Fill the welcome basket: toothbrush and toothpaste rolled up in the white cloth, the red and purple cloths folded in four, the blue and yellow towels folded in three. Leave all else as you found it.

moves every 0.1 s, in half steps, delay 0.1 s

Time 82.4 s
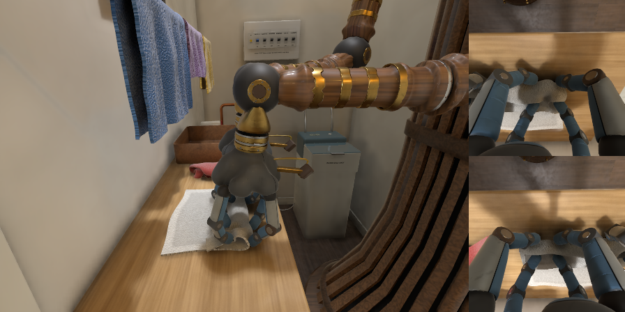C521 R502579385488599500429492430040t500470677i530500677m500529677r472500676e592497449 L502579349488599500570509429054t500535677i538502678m497462678r467500676e614501347

Rt500502499i496500499m500497499 Lt500499500m503507498r501500500
Rt500502500m500497499r502500500 Lr501500500
Ri496500499 Lt500499500
Li492498498m504508498
Rt500501500i496500499m500497500r502500500 Lt500499500r501500500
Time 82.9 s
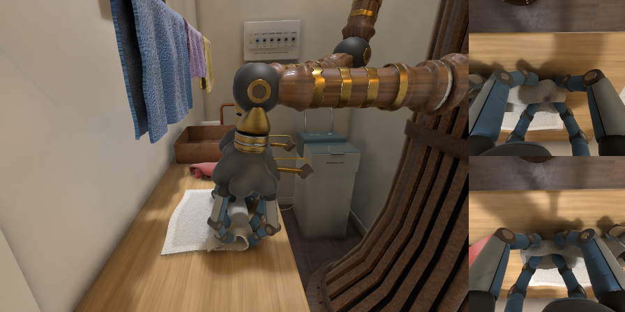C521 R502579385488599500429492430036t500472677i528500677m500527676r473500676e592497449 L502579349488599500570509429053t500534677i538502679m496462678r468500676e614501347

Ri496500499
R502498502t500502500i496500499 L502496500t500499500i491497497r501500500
R502492502i495500499m500497499r502500499 L500492500500500498500t500499500m504508497r501500500
R502486502500500498500 L500488500501500496500
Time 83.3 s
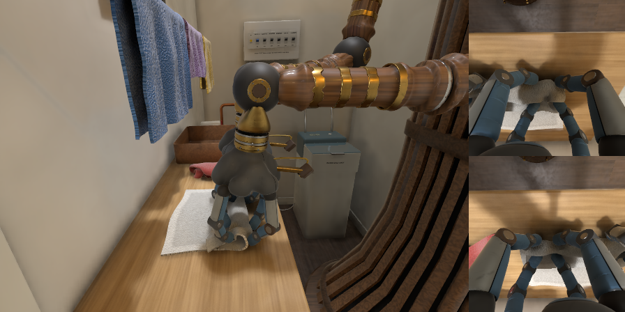C521 R502579385488599500429492430032t500474677i527500677m500525677r475500677e592497449 L502579349488599500570508429051t500533677i537503679m496463679r469500676e614501347

R500484502499500496500t500502499i495500498m500497499r502500499 L500482502499500496500t500499500r501500500
R498482500499500496500r502500500 L502480502499500496500r501500500
R500480502501498496500t500501500 L502480502501500494500m504508498
R500480502501498494500 L502482502501500494500t500499500i491497498r501500500
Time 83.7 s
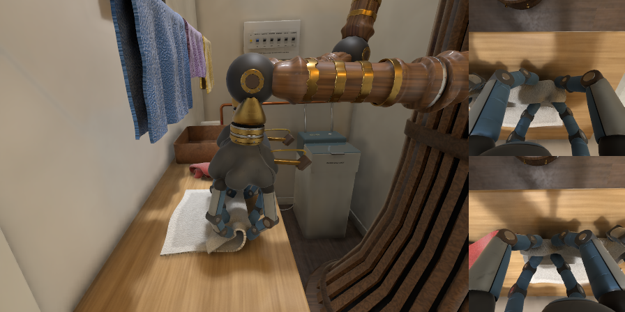C521 R502575386492600500429494430029t500475677i525499677m500523676r476500677e591496448 L501574349492600500570505429050t500532677i537503679m495463679r470500676e611501347

R498482500499500494500r502500499 L500482502499502494500
R496482501499502494500t500501500i497501499m500498500 L496482501499502494500i491497497m505509497r501500500
R493482503501500494500 L494482501499500494500t500499500i491497497r502500500
R493484503501500494500i496501499 L493484503499500494500
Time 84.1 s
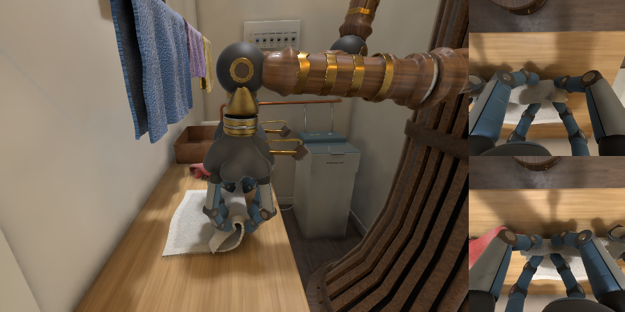C521 R500571385497600500429498430027t500476677i525499677m500523676r476501676e588495447 L500571349497600500570502429048t500532677i536503679m495464679r471500676e607501346

R494488501499500494500t500501500r502499499 L491488502501500494500
R492492500499500494500 L492492500502500492500t500499500i490496497
R491496502500500492500e479490482 L492494500500500492500i490496497
R491498502500500492500i496501499r503500500 L491496502499500494500t500498500m505509498
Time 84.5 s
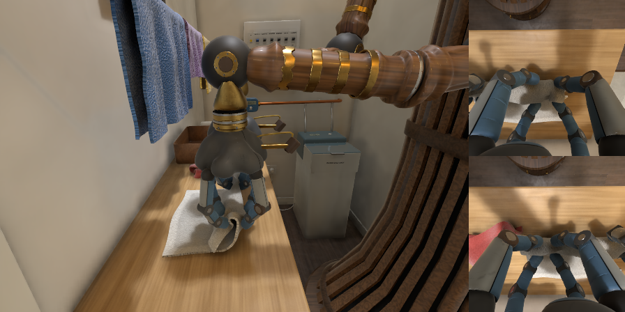C521 R499570386502600500429501430026t500477677i524499677m499522676r477500676e584494444 L498570349502600500570498429048t500531677i536504679m495464679r472500676e601500345

R492498500499500494500t500501500m501498500 L493498503499500494500m505509497
R495498503501500496500m501498499 L495498503m505510497r501500499
Rt500501500r502500499 L498498502500500498500i489496497r502500500
R502498502t500501500i498500500m500498500 Lt500498499
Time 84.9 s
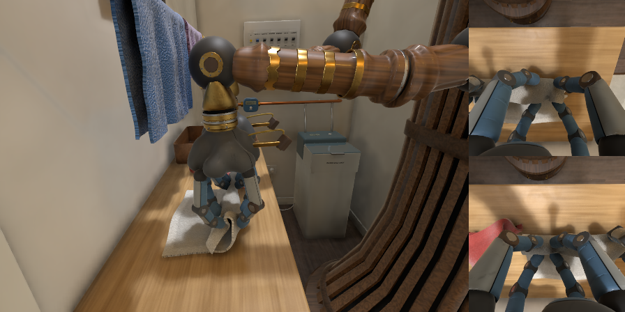C521 R497570385505600500429504430023t500478677i520500676m500520676r479500676e581492443 L497570349506600500570496429047t500531678i535504680m494465679r473500676e598499345

Rm500499500 Li490496496
Rt500501500r501500500 Li489496496m506510497
Rm500498499
Rt500501500i499500499r501500500 L502498502
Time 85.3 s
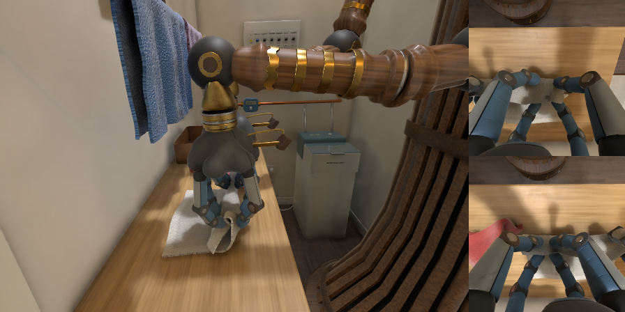C521 R497570385505600500429504430021t500479677i519500676m500519676r480500676e581492443 L497570349506600500570496429046t500531677i535504680m494465679r474500676e597499345

R504496501498500498500i498500499r501500500 L505496503500500498500
R508492502499502494500t500501500m500499500 L510492502501500496500
R512490502500502492500m500499500r501500500 L512488502500500492500
R514488503500500490500 L514486501500502490500
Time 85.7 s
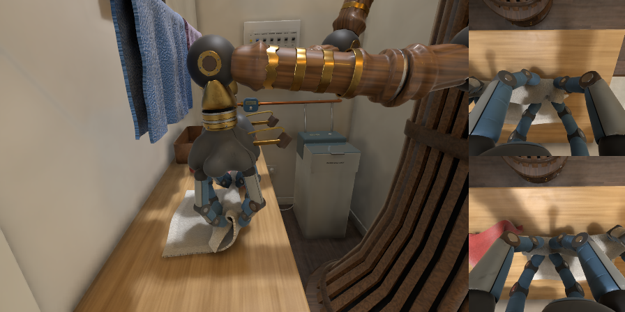C521 R499569385509600500429506430020t500479677i518500676m500519676r481500676e580492442 L498569349509600500570494429046t500531677i535504680m494465679r474500676e597499345

R514486503500500488500t500501500m500499500r501500500 L514486501500502488500
R514486501500500488500 L514488501500500488500
R512490500500500490500i498500500m500498500r501500500 L512490502500500490500
R510492502500500492500r502500500 L512492502500500492500
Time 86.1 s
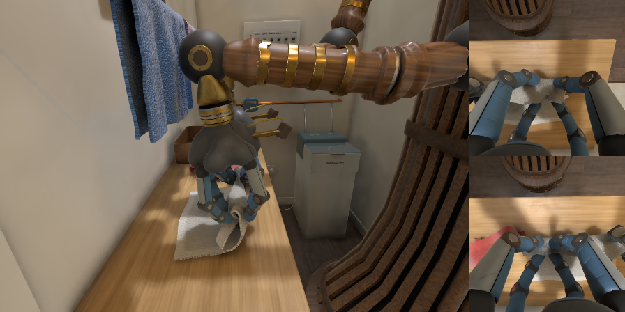C521 R502566385518598500429513430019t500480677i518500676m500518676r482500676e578491441 L501566349518598500569488428046t500531677i535504680m494465679r474500676e594499345

R508494502t500502499
Ri498500499 L504496503
R504498503m500498499
hold
Ri498501499
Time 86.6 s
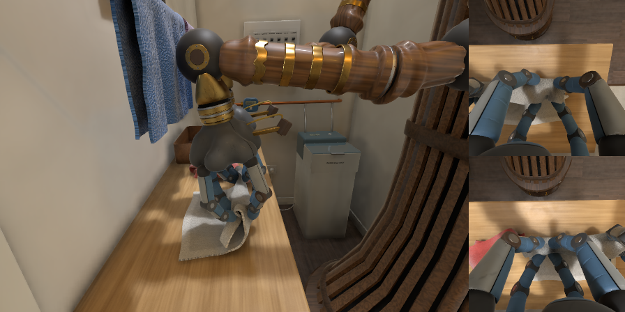C521 R502566385519598500430514430017t500481677i518499676m500517676r482501676e578491441 L502566349519598500568487428046t500531677i535504680m494465679r474500676e593499345

hold
hold
L504496503
hold
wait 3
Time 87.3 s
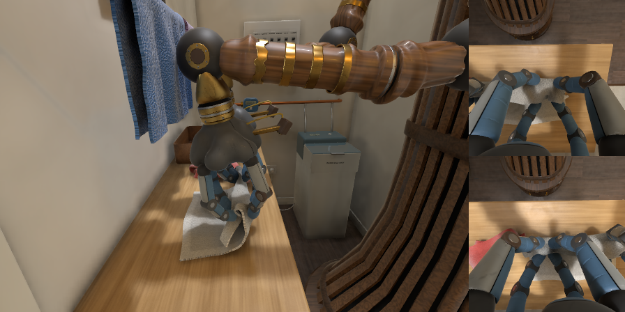C521 R502566385519598500430514430017t500481677i518499676m500517676r482501676e578490441 L502566349519598500568487428046t500531677i535504680m494465679r474500676e593499345

R505504503499500504500 L504502501499500504500
R510508502500500508500 L508506502500500508500
R514510503500500512500 L514510501500500510500
R514512501499500514500 L516514501499500514500t500498499
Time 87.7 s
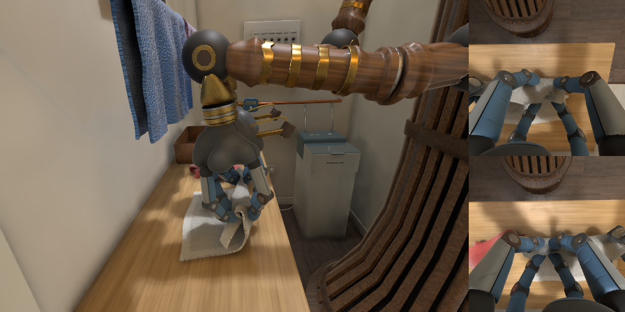C521 R504568385513599500429509430017t500481677i518500676m500517676r482501676e581492443 L503568349513599500569491428046t500530677i535504680m494465679r474500676e598500345

R516516503499500514500 L516516501499500516500
R516516503499500514500 L516516501501500515500
R516516501499500514500 L514514501502500513500
R514514501501500515500 L512514500500500512500
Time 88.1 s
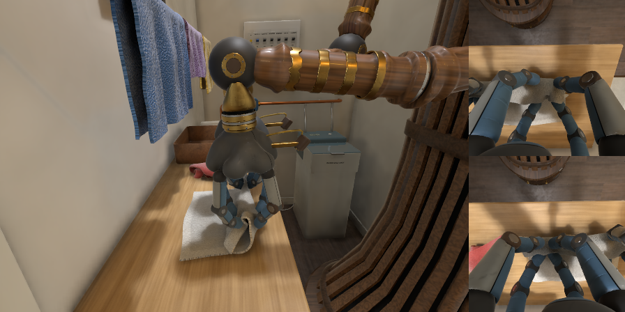C521 R506571385503600500428502430017t500481677i517500676m500517676r482501676e589495446 L506571349503600500570498428046t500530677i535504680m494465679r474500676e608501346

R512512500500500512500 L514514503500500512500
R514514503500500510500 L514512503500500510500
R514512503500500510500 L514510501500500510500
R514514503500500508500 L514512501500500510500
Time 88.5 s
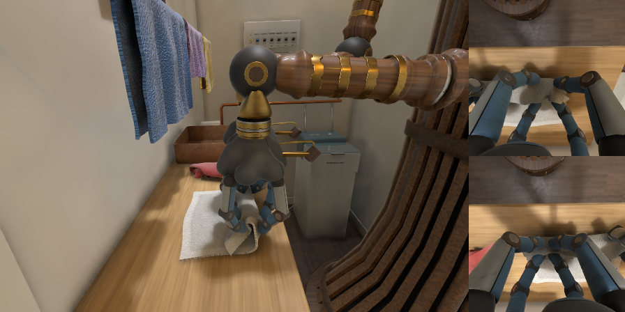C521 R508574385495600500428497430017t500481677i517500676m499517676r482501676e595497449 L508574349495600500570503428046t500530677i535504680m494465679r474500676e616501347

R512512500498500508500 L512512500500500510500
R514512501498500510500 L512512500498500508500
R512512502500500508500 L512512500498500508500
R510510502501500506500 L512510502500500508500
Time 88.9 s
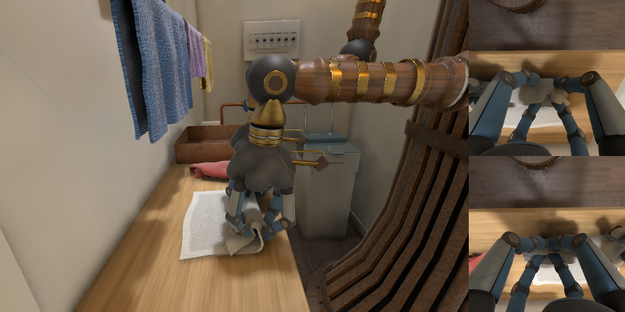C521 R510577385489599500429492430017t500481677i517500676m499517676r482501676e599498451 L510577349489599500569508428044t500530677i535504680m494467679r474500676e622501348

R510510502501500504500 L508506502
R508506502499500504500 L506506501499500504500t500499500r501500500
L504502501t500499500m500502499
hold
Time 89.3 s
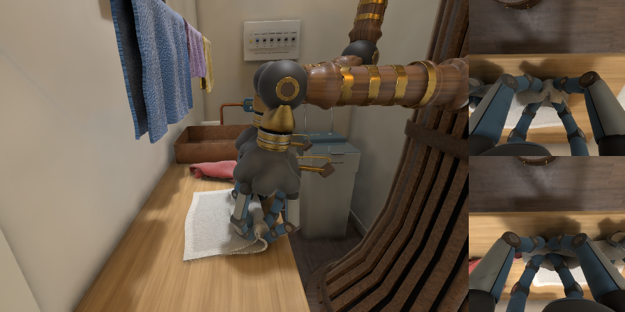C521 R512579385486599500429490430017t500481677i517500676m499517676r483501676e601499453 L511579349486599500569510428035t500528677i525500676m500474676r474500676e625501348

Li499500500m500501500
Lt500500501i500500501m500500501r499500501
Lt500501501i501500501m500499501r498500501
Rt500501500 Li501500501r498500501
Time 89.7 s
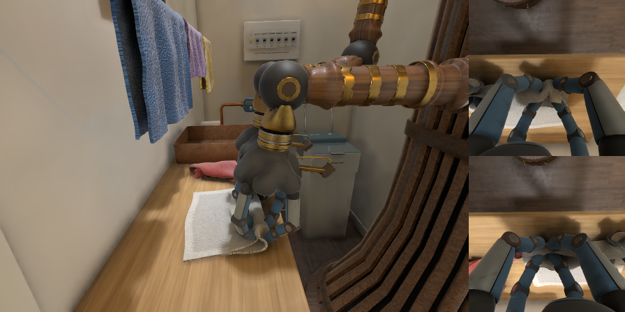C521 R512579385486599500429490430017t500481677i517500676m499517676r483501676e601499453 L511579349486599500569510428036t500528677i526500677m500473677r474500677e625501348

Rt500500501i500500501m501500500r500499500 Lt500502501i503500501m500498501r497500501
Rt500496502i505500502m501506502r495499502 Lt500504501i505500501m500496501r495500501
Rt500493502i508500503m501509503r492499503 Lt500508501i510500501m500491501r491500501
R500498502t500495501i508500502 Lt500504501i505500501m500495501r495500501
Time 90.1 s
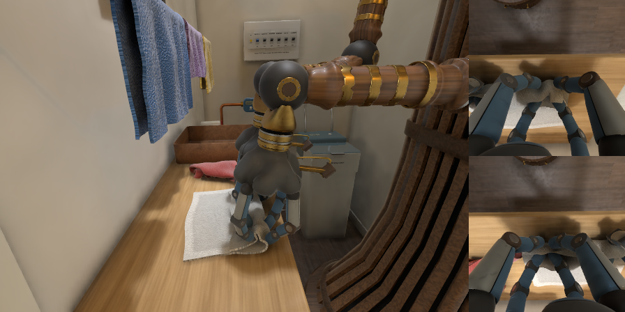C521 R512579385486599500429490430025t500477679i521500678m500521677r479500678e601499453 L511579349486599500569510428045t500533678i531500678m500469678r469500678e625501348

Rt500493500i509500501m500510502r492500501 Lt500507501i508500501m500492501r492500501
R502498500502500500500t500498500i504500501m500507502r496500501 Lt500503500i504500500m500496500r496500500
R502498500t500494500i507500500m500511501r493500500 Lt500506500i507500500m500493500r492500500
Rt500497500i503500500m501508501r496500500 L502496500t500501500i502500500m500497500r497500500
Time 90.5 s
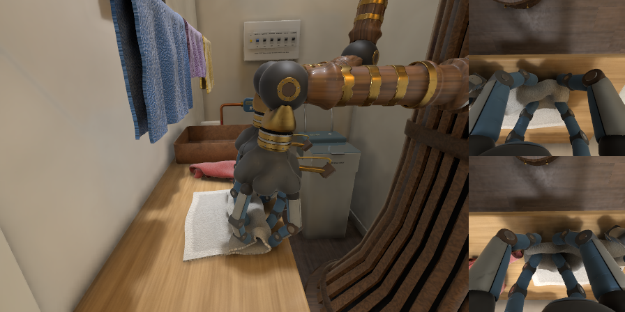C521 R511579385486599501429491430042t500470679i530500679m500532679r471500679e600499452 L511579349486599500569510428060t500540679i540500679m500461678r461500678e625501348

R502496502t500493500i507500500m501512500r492500500 Lt500506500i506500500m500493500r493500500
Rt500497500i503500500m501507500r497500500 L502496500t500503500i503500500m500497500r497500500
R502492500t500493500i507500500m500508500r493500500 L502494500t500506500i506500500m500494500r495500500
R502488500t500497500i503500500m499500500r497500500 L502488500t500502500i503500500m500497500
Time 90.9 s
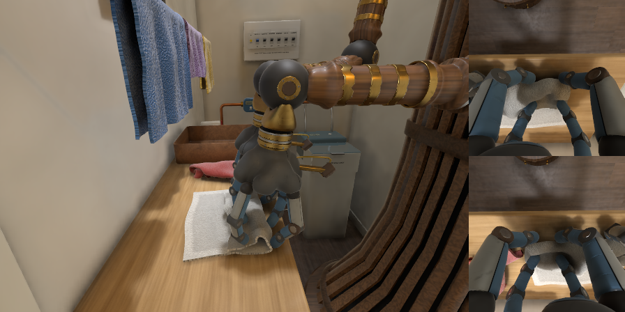C521 R512578385486599501429491430056t500465679i535500679m500540679r465500679e600499452 L511578349486599500569510428068t500544679i544500679m500456679r456500678e625501348

R502480500t500493500i507500500m500502500r493500500 L502482500t500504500i505500500m500495500r495500500
R502476500t500497500i504500500m500499500r496500500 L502478500500500498500t500502500i503500500m500497500r497500500
R504474503t500494500i507500500m500504500r493500500 L502476500t500504500i504500500m500496500r496500500
R504474503t500498500i503500500m500502500r497500500 L502472498
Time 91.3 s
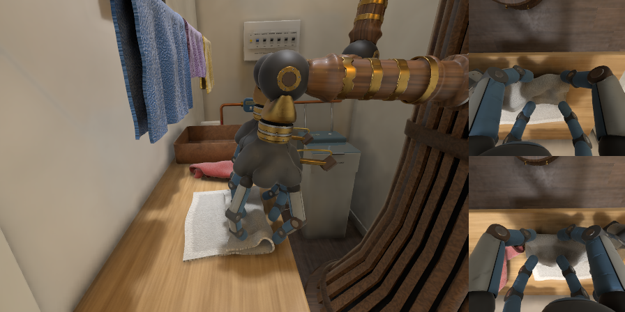C521 R512572385486599501429490430065t500458679i542500679m500542679r458500679e601499453 L511573348486599500569510428078t500549679i549500679m500451679r451500678e625501348

R502476502t500493500i507500500m500506500r493500500 L504474499t500504500i504500500m500496500r496500500
R502478500t500497500i503500500m500503500r497500500 L503476496
R502482498t500493500i507500500m500507500r493500500 L506478493
R503486496t500498500i503500500m500503500r497500500 L506478489500500502500
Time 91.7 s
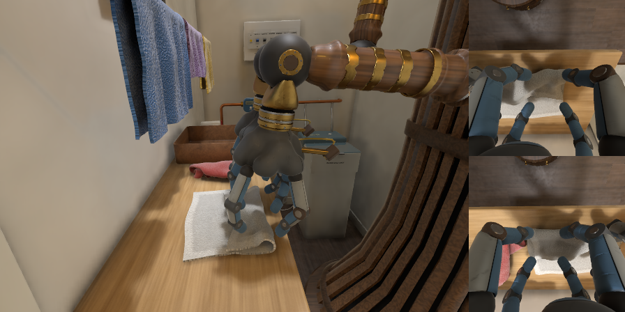C521 R512569385486599501429490430074t500453679i547500679m500547679r453500679e601499453 L512568347486599500569510428084t500552679i552500679m500448679r448500678e626501348

R501486494500498498500t500494500i507500500m500507500r493500500 L512478482499500504500
R500488492t500498500i503500500m500503500r497500500 L517480475499500504500
R500488490500500498500t500494500i506500500m500507500r494500500 L521480467499500504500
R500488488499502496500t500498500i502500500m500502500r498500500 L522478464499500506500
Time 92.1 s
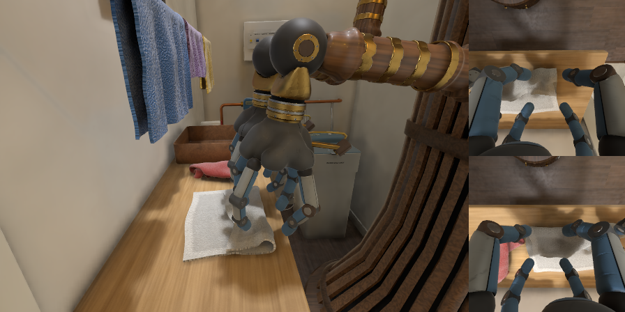C521 R512566383487599501429492430085t500448679i553500679m500553679r447500679e599498451 L514564342483599500569512428085t500552679i552500679m500448679r448500679e630500349

R499488485t500494500i506500500m500506500r494500500 L524480462501500506500
R499490484500500498500t500498500i502500500m500502500r497500500 L525480458501500506500e524496513
R501490484501498496500t500493500i507500500m500507500r493500500 L525482458499500506500
R501492486t500498500i502500500m500502500r498500500 L524484460499498506500
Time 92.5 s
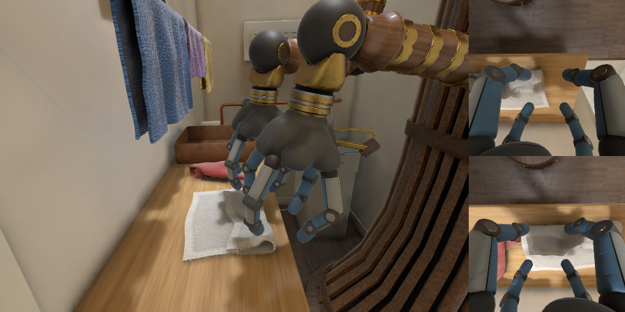C521 R511564379490600501429494430096t500442679i557500679m500558679r442500679e596497448 L519560332479598500568515428085t500552679i552500679m500448679r448500679e637499351

R500494488498500498500t500493500i507500500m500507500r493500500 L523486466499498506500
R500494488499500496500t500498500i503500500m500503500r498500500 L520486469499500504500
R500494490t500493500i507500500m500507500r493500500 L518488473499500504500
R500496492 L514492480
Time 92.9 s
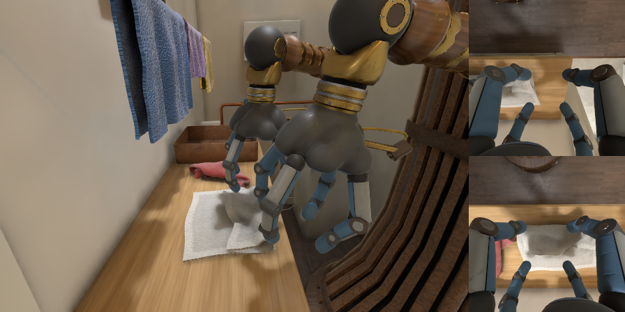C521 R511563376493600500429495430107t500437679i563500679m500563679r437500679e593497446 L523557325475597500568518429085t500552679i552500679m500448679r448500679e641498352

L508496489500500502500
hold
L502498502
hold
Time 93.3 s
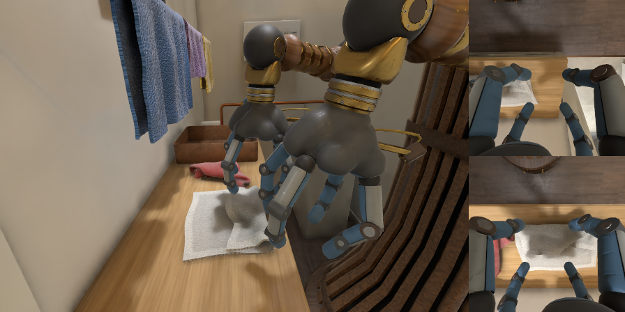C521 R511563376493600500429495430114t500433679i566500679m500567679r433500679e593496446 L524557323474597500568518429085t500552679i552500679m500448679r448500679e642498352

Rt500498500i503500500m500503500r497500500
R500500498500500498500t500497500i504500500m500504500
R497500495t500498500i503500500m500503500
R494500491500498498500t500496500i505500500m500504500r495500500
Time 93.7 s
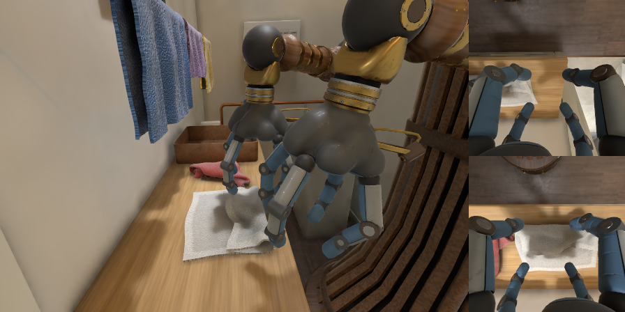C521 R510563375494600501429496430119t500431679i569500679m500570679r431500679e592496445 L524557323474597500568518429085t500552679i552500679m500448679r448500679e642498352

R494502491498496498500t500497500i503500500m500502500r497500500
R492502490498496498500t500494500i506500500m500506500r494500500
R492504490501496496500t500498500i502500500m500503500r498500500
R490504488501496496500t500494500i506500500m500507500r494500500
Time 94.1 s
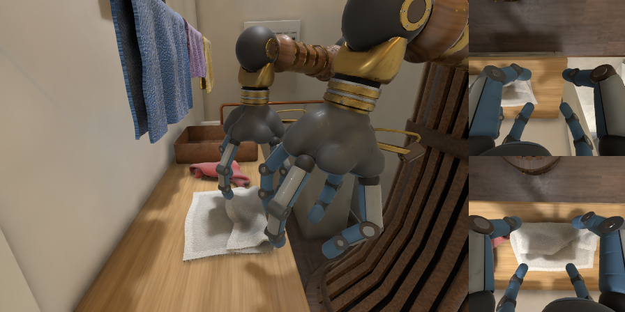C521 R508564372496600501431498428129t500425679i574500679m500574679r426500679e588494442 L524557323474597500568518429085t500552679i552500679m500448679r448500679e642498352

R492506490499496496500t500498500i503500500m500503500r497500500
R492506490t500493500i507500500m500507500r493500500
R491506492498498498500t500498500i503500500m500502500r497500500
R493508496498498498500t500493500i507500500m500507500r493500500
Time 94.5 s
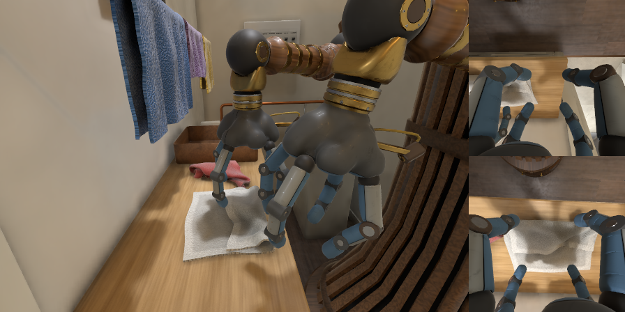C521 R505566369499600500433500426140t500420679i580500679m500580679r420500679e584493440 L524557323474597500568518429085t500552679i552500679m500448679r448500679e642498352

R492508498500498498500t500498500i502500500m500502500r497500500
R494512499500498498500t500495500i505500500m500506500r494500500
R496514501498500498500t500499500i502500500m500502500r498500500
R495518503498500498500t500496500i505500500m500505500r496500500
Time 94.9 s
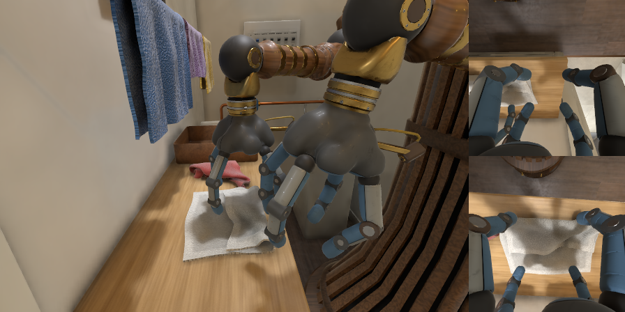C521 R504569369501600500433501425150t500416679i584500679m500585679r415500679e582491438 L524557323474597500568518429085t500552679i552500679m500448679r448500679e642498352

R495520503500500498500t500498500i502500500m500502500r499500500
R495522503500500498500t500496500i504500500m500504500r496500500
R498522502498500498500t500498500i502500500m500502500r498500500
R498520502t500496500i504500500m500504500r496500500
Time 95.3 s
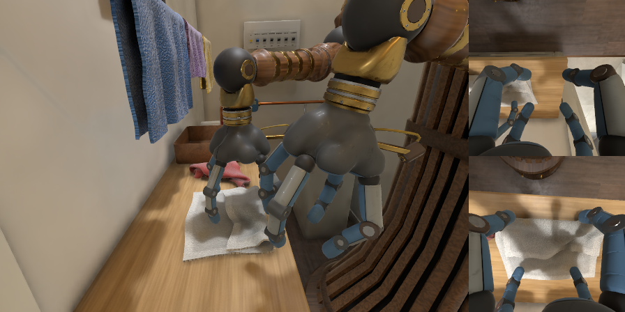C521 R503575369503600500434502425157t500412679i588500679m500588679r412500679e579490437 L524557323474597500568518429085t500552679i552500679m500448679r448500679e642498352

R500516502500500500500
R502512502
R502510502
R502508502
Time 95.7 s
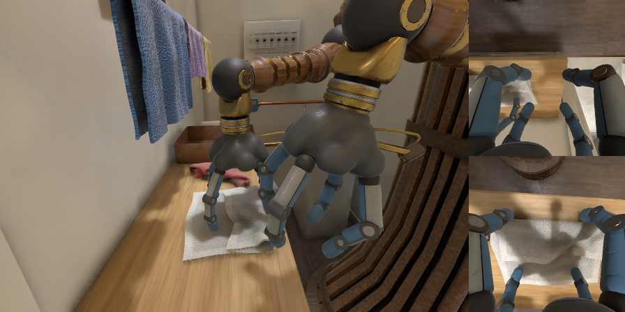C521 R502578369504600500434502425162t500409679i590500679m500591679r410500679e578490436 L524557323474597500568518429085t500552679i552500679m500448679r448500679e642498352

R504506503
R504504501
R506502501
R506500501
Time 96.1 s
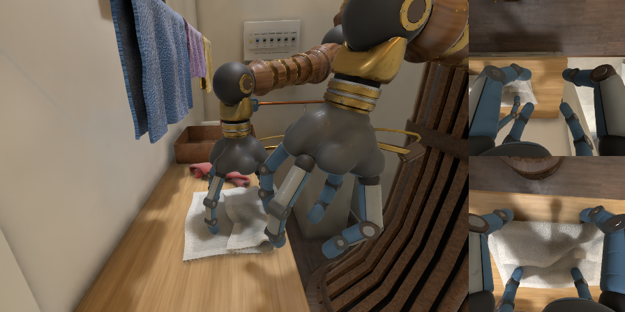C521 R503579369503600500434502425162t500409679i590500679m500591679r410500679e579490436 L524557323474597500568518429085t500552679i552500679m500448679r448500679e642498352

R508500502
R512498502m500500499
R516498503
R518500502
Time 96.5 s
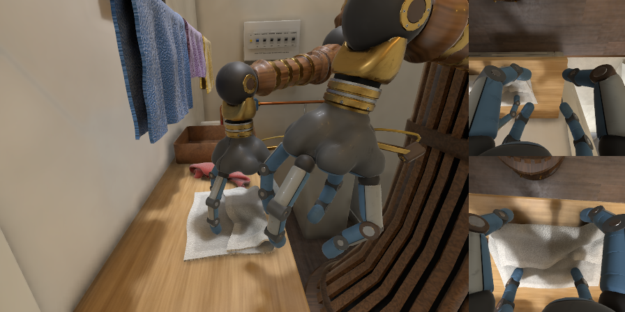C521 R505579369503600500434502425162t500409679i590500679m500591679r410500679e580491437 L524557323474597500568518429085t500552679i552500679m500448679r448500679e642498352

R520500502
R522498502
R522498502
R522500502
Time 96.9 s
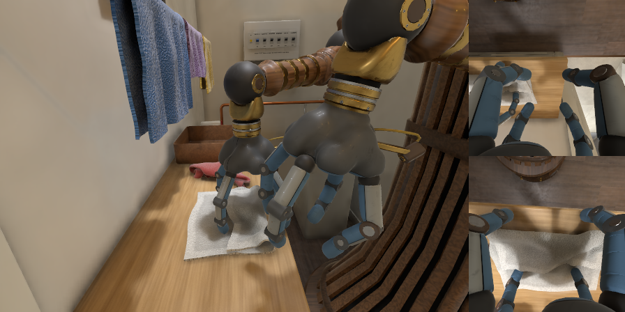C521 R509579369503600500434502425162t500409679i590500679m500591678r409500679e583492439 L524557323474597500568518429085t500552679i552500679m500448679r448500679e642498352

R520500502
R520498502
R518498502
R514500501
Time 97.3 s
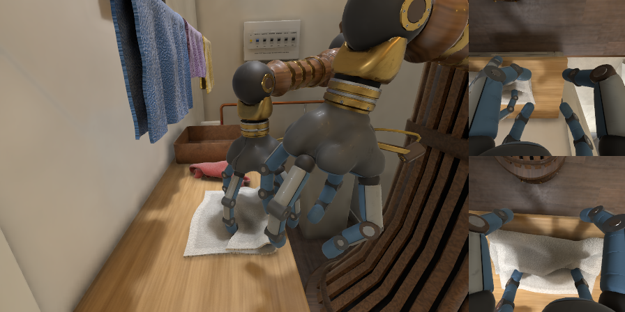C521 R513579369503600500434502425162t500409679i590500679m500591678r409500679e586493440 L524557323474597500568518429085t500552679i552500679m500448679r448500679e642498352

R512500502r500499500
Rr500499500
Rr500499499
R502498500r500499499
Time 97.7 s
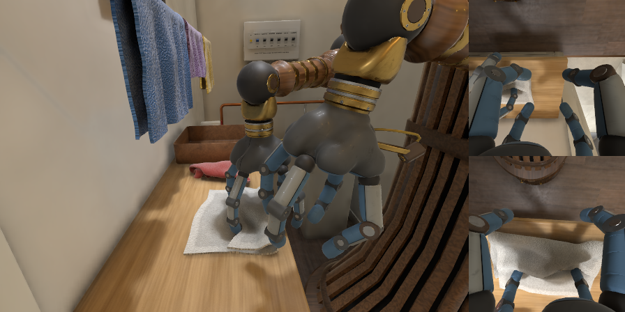C521 R514579369503600500434502425162t500409679i590500679m500591678r409500679e587494440 L524557323474597500568518429085t500552679i552500679m500448679r448500679e642498352

hold
hold
hold
Rr500500501 L495498495504496499500t500498500i498500500m500501500r501500500
L488500487509492498500t500495499i493500499m500506499r505500499
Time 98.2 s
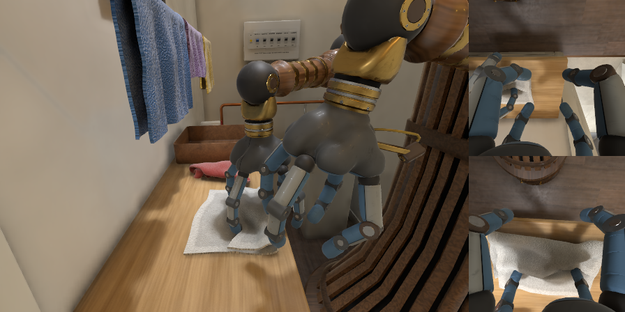C521 R514579369503600500434502425162t500409679i590500679m500591678r409500679e587494440 L523557322475597502569519431083t500551679i551500679m500448679r448500678e641498352

L481500484513488496500t500497500i498500500m500502500r501500500
L477500481515486497500t500496500i496500500m500504500r504500500
L475500481517484495500
L473500482520482494500t500497499i495500499m500504499r504500499
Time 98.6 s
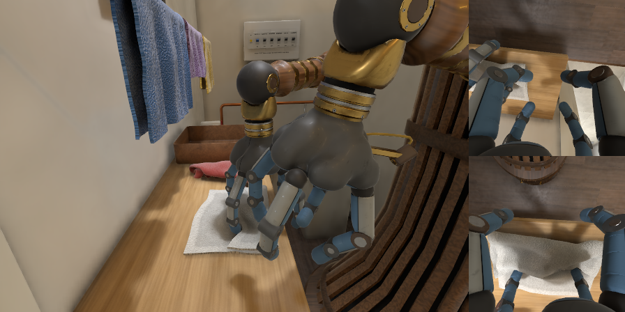C521 R514579369503600500434502425162t500409679i590500679m500591678r409500679e587494440 L517557318478597511578525442074t500546679i546500679m500453678r452500678e631500350

L471502482522480494500t500498500i498500500m500501500r501500500
L469502482522480492500t500496500i496500500m500504500r503500500
Rr501500500 L467502481520478490500m500503501r503500501
L465504483521478488500t500496500i496500500m500504500
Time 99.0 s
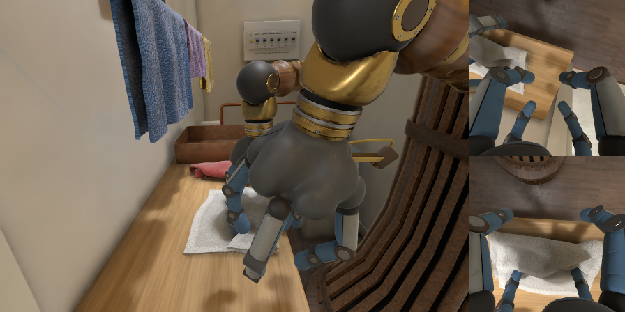C521 R514579369503600500434502425162t500409679i590500679m500591678r409500679e587494440 L511558315481596522586527458067t500543679i543500679m500456679r455500678e618501345

L466504485523478488500m500504500r504500500
L468502487523476488500t500499500m500502500r502500500
L470502488521476486500t500495499i492500498m500508498r508500498
Rr500501500 L471502492519478486500t500496500i496500500m500504500r504500500
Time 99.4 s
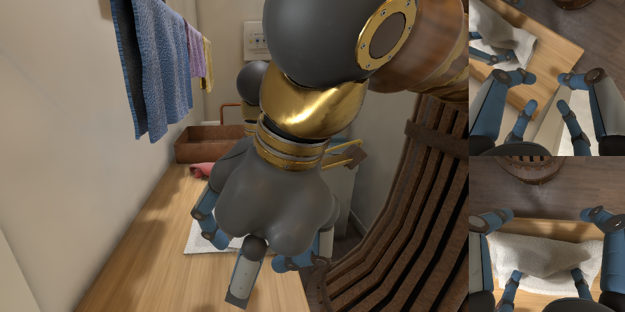C521 R514579369503600500434502425162t500409679i590500679m500591678r409500679e587494441 L503559312486592536595523479060t500539678i539500678m500460678r459500678e604500339

L472504496517478485500m500503501r504500501
L474504499517478485500t500500501m500500501r500500501
L473504503515478485500t500495499i493500498m500507498r507500498
L474506509516478483500t500497500i497500500m500504500r504500500
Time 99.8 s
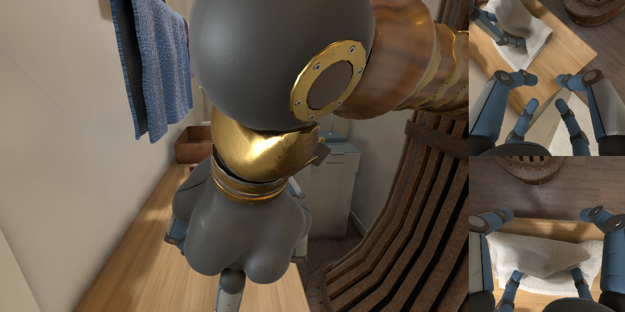C521 R514579369503600500434502425162t500409679i590500679m500591678r409501679e587494441 L497561311490588546599513498052t500536679i535500678m500464678r463500678e593498334

L474506515516476481500t500498499i497500499m500504499r504500499
L473506521516476481500t500495499i494500498m500507498r507500498
Rr500499500 L472508525517476479500t500498501i499500501m500501501r502500501
L474508527515476476500t500499500i498500500m500502500r502500500
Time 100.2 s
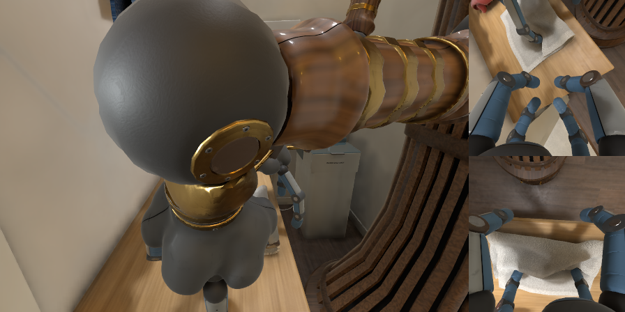C521 R514579369503600500434502425162t500409679i590500679m500591678r409500679e587494441 L491563316494583556598496517041t500531678i530500677m500470677r470500677e584495331

L473508531515476476500t500501501i502500502m500498502r498500502
L474510536515476478500t500499500i500499500m500501500r501500500
L478510540513478478500t500495499i494500498m500506498r506500498
L481510543513480478500t500496500i496500500m500504500r504500500
